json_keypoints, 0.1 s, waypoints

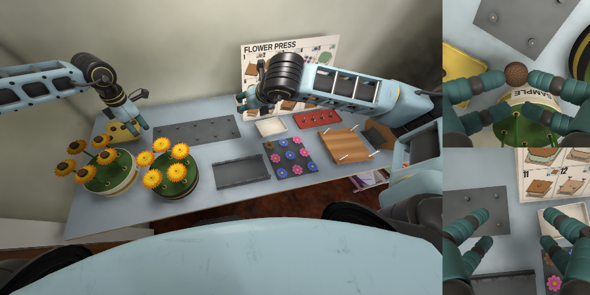R 487 -170 182, 55 -1 -84, -2 -100 0, 58, tips 19 -37 131, 19 37 131, -19 37 131, -19 -37 131. L 494 240 118, 1 1 -100, -82 -57 -1, 18, tips 19 17 108, 19 -17 108, -19 -13 106, -19 13 106. Base. Camera 120 -10 549, 50 -7 -86, -14 -99 0
{"right": {"points": [421.7, -169.2, 282.8, 488.1, -131.4, 182.4, 486.8, -209.3, 182.4], "thumb": [18.6, -37.0, 131.2], "index": [18.6, 37.1, 131.2], "middle": [-18.6, 37.1, 131.4], "ring": [-18.6, -36.9, 131.2]}, "left": {"points": [493.0, 239.6, 237.6, 478.4, 229.4, 117.4, 509.7, 251.2, 117.8], "thumb": [18.6, 17.1, 107.9], "index": [18.6, -17.2, 107.8], "middle": [-18.6, -12.9, 105.7], "ring": [-18.6, 12.7, 105.7]}, "base": [0.0, 0.0, 0.000]}

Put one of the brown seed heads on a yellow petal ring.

{"right": {"points": [421.6, -169.4, 283.3, 488.0, -131.7, 182.9, 486.7, -209.3, 182.9], "thumb": [18.6, -38.0, 131.0], "index": [18.6, 37.3, 131.6], "middle": [-18.6, 37.5, 131.7], "ring": [-18.6, -37.2, 131.6]}, "left": {"points": [458.6, 209.9, 264.1, 449.2, 203.3, 144.0, 467.8, 217.8, 144.1], "thumb": [18.6, 14.9, 106.6], "index": [18.6, -13.3, 105.5], "middle": [-18.6, -12.7, 105.5], "ring": [-18.6, 12.5, 105.5]}, "base": [0.3, 0.0, -0.001]}
